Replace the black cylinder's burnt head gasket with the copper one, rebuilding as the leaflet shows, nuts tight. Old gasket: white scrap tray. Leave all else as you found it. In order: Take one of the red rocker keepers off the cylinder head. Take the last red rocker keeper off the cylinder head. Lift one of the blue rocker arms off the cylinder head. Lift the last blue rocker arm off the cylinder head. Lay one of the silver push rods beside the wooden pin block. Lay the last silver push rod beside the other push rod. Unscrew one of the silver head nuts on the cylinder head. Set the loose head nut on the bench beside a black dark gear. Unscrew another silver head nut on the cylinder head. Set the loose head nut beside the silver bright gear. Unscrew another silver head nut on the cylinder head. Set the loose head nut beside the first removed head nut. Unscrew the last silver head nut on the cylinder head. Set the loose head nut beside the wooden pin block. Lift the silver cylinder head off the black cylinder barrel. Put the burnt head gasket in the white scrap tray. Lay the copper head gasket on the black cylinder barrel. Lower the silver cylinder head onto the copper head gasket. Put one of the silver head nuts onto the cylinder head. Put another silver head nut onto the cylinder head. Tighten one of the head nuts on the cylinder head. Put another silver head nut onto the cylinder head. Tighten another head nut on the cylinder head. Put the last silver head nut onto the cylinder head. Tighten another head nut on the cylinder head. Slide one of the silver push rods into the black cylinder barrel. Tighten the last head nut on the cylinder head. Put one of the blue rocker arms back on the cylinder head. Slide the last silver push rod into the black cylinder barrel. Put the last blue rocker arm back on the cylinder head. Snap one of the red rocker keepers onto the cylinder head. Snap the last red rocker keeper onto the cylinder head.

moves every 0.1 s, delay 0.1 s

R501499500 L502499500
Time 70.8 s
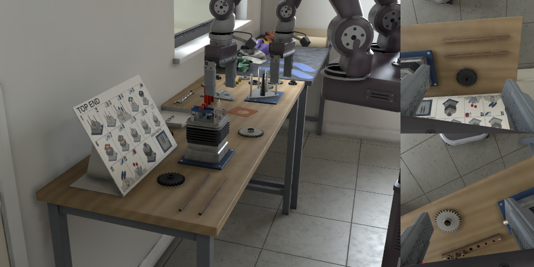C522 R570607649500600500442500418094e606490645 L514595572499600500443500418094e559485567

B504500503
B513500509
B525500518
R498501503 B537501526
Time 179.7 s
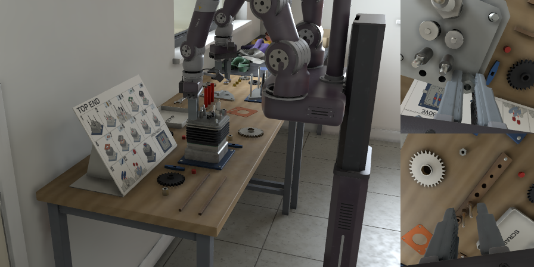C522 R522619692500600500406500466027e564508677 L494635628500600500492500400016e520517609

R499502491500554500500 L501500500499442500500
R499505491500554500500 L501500500499442500500
R498508491500552501500e496505497 L501500500499442500500
R499510494500544501500e498508498 L501500500499442500500e499500503
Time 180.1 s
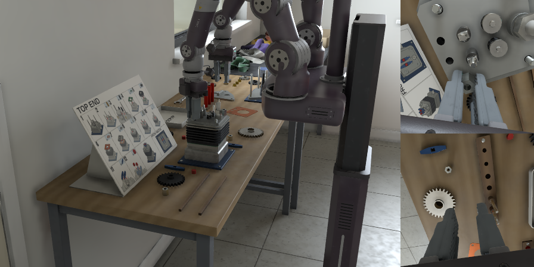C522 R521620688501600500411500545027e563509676 L494635628500600501571500430016e520517609

R500509496500533500500e497507499 L501500500499443500500
R500504498500519500500e497503500 L501500500499443500500
Re499501500 L501500500499442500500
L501500500499442500500
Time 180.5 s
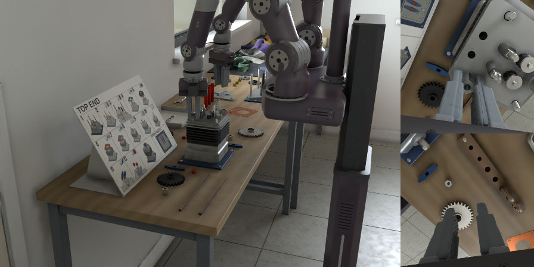C522 R521623687500600500437500577027e561511675 L494635628500600501600500510016e520516609

L501500500499446500500
L501500500499467500500
L501500500499489499500
L501500500499498499500
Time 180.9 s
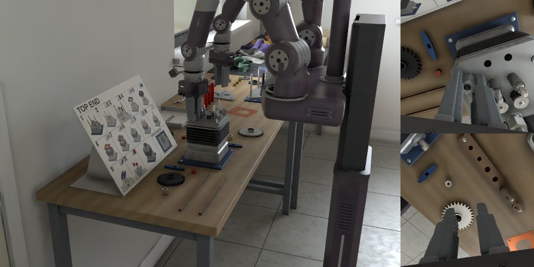C522 R521623687500600500437500577027e562511675 L494635628500600501575500566016e520516609

hold
hold
L501500500500505500510
L501500500500512500509
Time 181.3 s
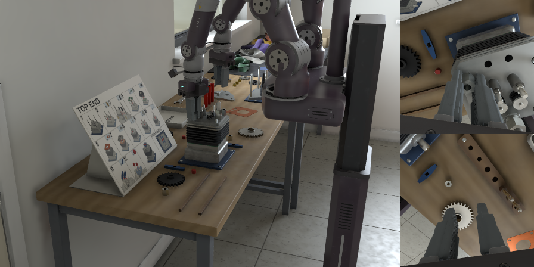C522 R521623687500600500436500577027e562511675 L494635628500600500575500566017e520516609

L501500500499529499500
L501500500500547499500
L501499499501555500500
L501499499501557500500
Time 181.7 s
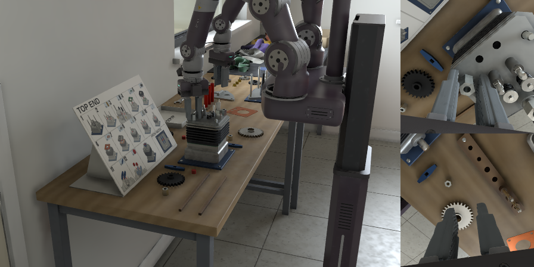C522 R521623687500600500436500577027e562511675 L494636628500600500598500520025e520517609

L501499499500557500500
R501500499 L501499500500556500500
L501499500500557500500
L501499499500557500500
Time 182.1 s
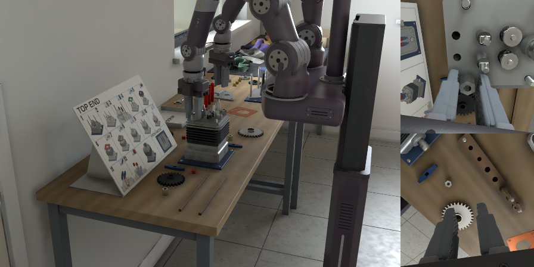C522 R521624687500600500436500577027e562511675 L494635628500600500579500439025e520517609

L501499499501556500500
L501499500501556499500
L501500500500557499500
L500500499500557500500
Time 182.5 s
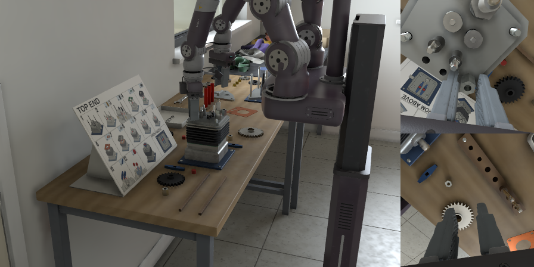C522 R521624687500600500436500577027e562511675 L494635628500600500505500400025e520516609

L501499499500556500500
L501499499500556500500
L501499500501557500500
L501499500501557500500
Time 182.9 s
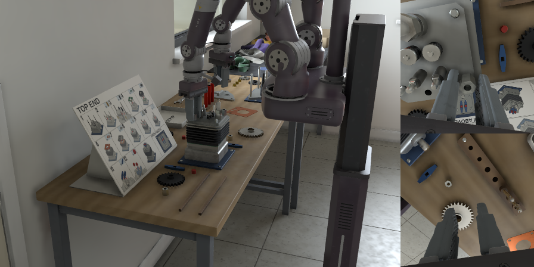C522 R521624687500600500436500577027e562511675 L494636628500600500427500431025e520517609

L501500499500557500500
L501500499500557500500
L501499499500556500500
L501499499500556500500
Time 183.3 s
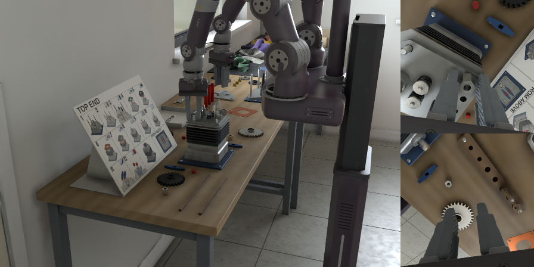C522 R521624687500600500436500577027e562511675 L494636628500600500401500511025e520517609

L501499500500557500500
L501499500500557500500
L501500499500557500500
L501500499500552500488
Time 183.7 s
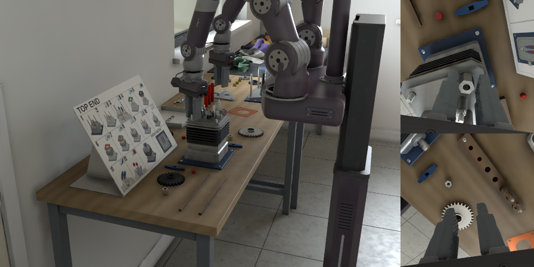C522 R521624687500600500436500577027e562511675 L494635628500600500443500582025e521517609

L501499499501528500500
L501499500501501500500
L501499500500473500500
L501499500500452500496
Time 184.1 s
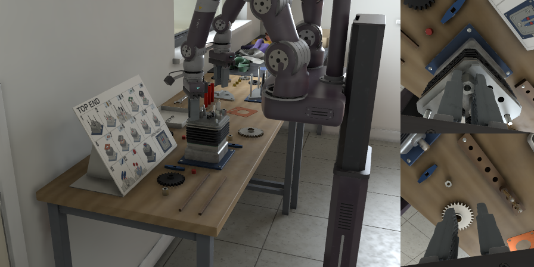C522 R521624687500600500436500577027e562511675 L494636628500600500468500595017e520517609

R501499500 L501499500499444500500
Re501500500 L501499500499444500500e497498502
L501499500499444500500
L501499500499443500500
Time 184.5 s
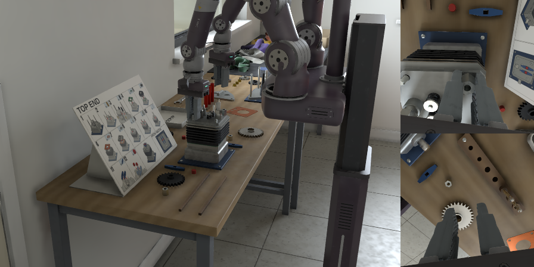C522 R521623687500600500436500577027e562511675 L494636628500600500408500540017e520516609

L501499500499443500500
L501499500500444500500
L501499500500444500500
L501499500499443500500
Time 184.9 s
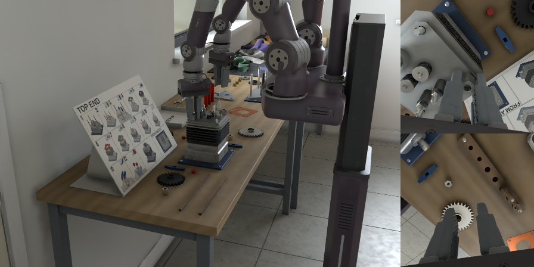C522 R521624687500600500436500577027e562511675 L494636628500600500410500456017e520516609

L501499500499443500500
L501499500500444500500
L501499500500444500500
L501499500499443500500
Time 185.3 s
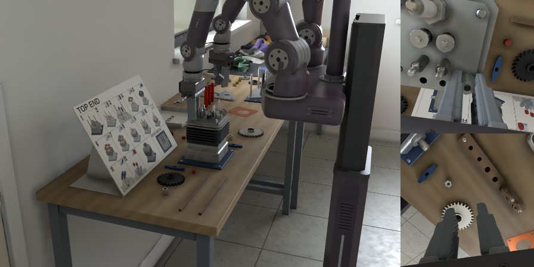C522 R521624687500600500436500577027e562511675 L494636628500600500474500403017e520516609

L501499500499443500500
L501499500499443501500
L501499500499443501500
L501499500499444500500
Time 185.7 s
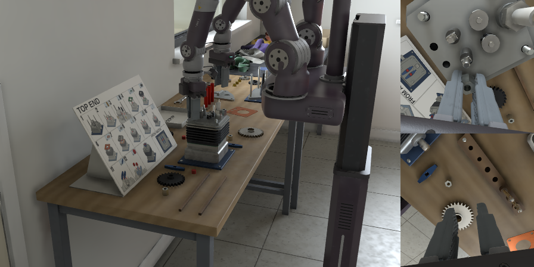C522 R521624687500600500436500577027e562511675 L494635628500600500557500418017e520516609

L501499500500444500500
L501500500499443500500
L501500500499443500500
L501500500499444501500
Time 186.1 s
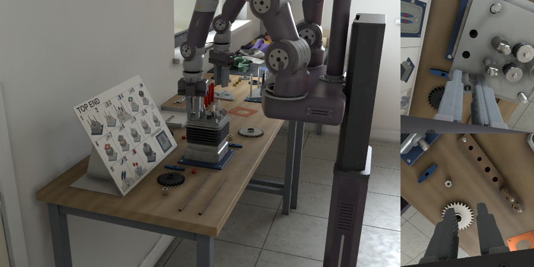C522 R521624687500600500436500577027e562511675 L494635628500600500599500490017e520516609

L501500500499444501500
L501500500500447500500
L501500500500467500500
hold
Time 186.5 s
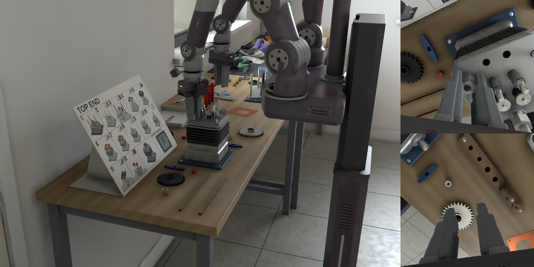C522 R521624687500600500436500577027e562511675 L494635628500600500577500563017e520516609

L501500500500498500500
hold
hold
L501500500500505500510
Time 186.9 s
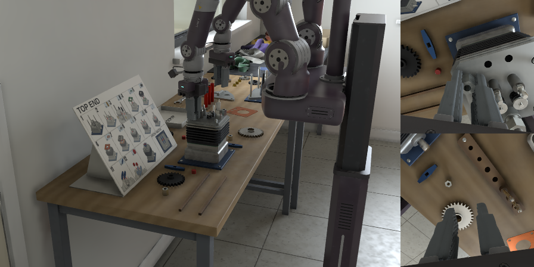C522 R521624687500600500436500577027e562511675 L494635628500600500574500567017e520516609

L501500500500512500508
L501500500500529500500
L501499500500547500500
L501499499500555500500
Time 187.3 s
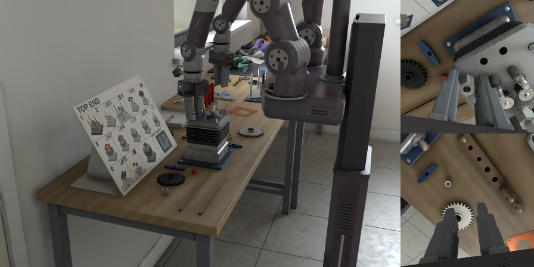C522 R521624687500600500436500577027e562511675 L494636628500600500592500540025e520517609

L501499499501556500500
L501499499501556499500
L501499500500557500500
L500499500500557500500
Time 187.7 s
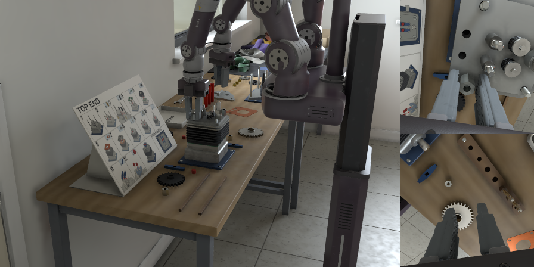C522 R521624687500600500436500577027e562511675 L494636628500600500590500457025e520517609

L501499499500557500500
L501500499500556500500
L501500500500556499500
L501499500500557499500
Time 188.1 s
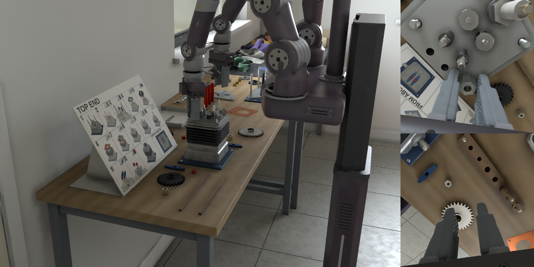C522 R521624687500600500436500577027e562511675 L494636628500600500526500403025e520517609

L501499499501557500500
L501499499501557500500
L501499499500556500500
L501499500500556500500
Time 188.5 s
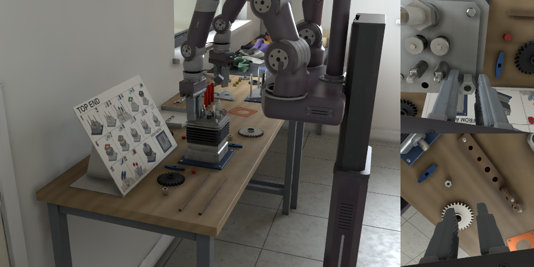C522 R521624687500600500436500577027e562511675 L494635628500600500443500418025e520517609

L501500500500557500500
L501500499500557500500
L501499499500557499500
L501499500500556499500
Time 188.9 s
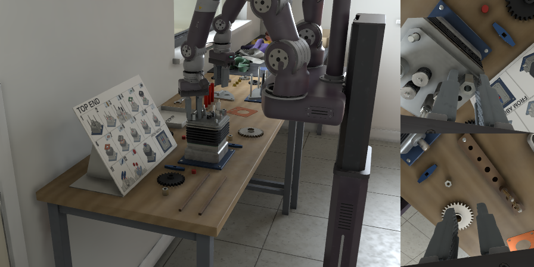C522 R521624687500600500436500577027e562511675 L494636628500600500401500489025e520517609

L501499500501556500500
L501499499501557500500
L501499499500557500500
L501499499500556500500
